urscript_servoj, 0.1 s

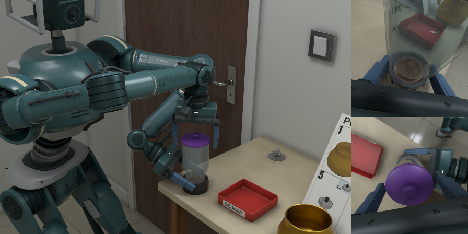R joints 110 1 -103 81 -68 82 -32, 430 71 155, -1 -1 -100, -95 -31 1, 102. L joints 92 11 -130 125 -159 101 -43, 429 71 31, 87 10 -47, 12 -99 0, 78. Torso joints 385. Base. Camera 903 -986 781, -41 81 -43, 89 45 -1
servoj([1.9161, 0.0105, -1.7957, 1.4155, -1.1877, 1.4254, -0.5508]) # right
rq_move(18) # right
servoj([1.6043, 0.1905, -2.2682, 2.1833, -2.7806, 1.7663, -0.7464]) # left
rq_move(75) # left
set_torso([0.385])
set_base([0.000, 0.000, 0.0000])

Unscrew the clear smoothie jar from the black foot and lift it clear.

servoj([1.9479, 0.0037, -1.8360, 1.4153, -1.1441, 1.3920, -0.0778]) # right
servoj([1.6046, 0.1901, -2.2682, 2.1852, -2.7816, 1.7696, -0.7457]) # left
rq_move(105) # left
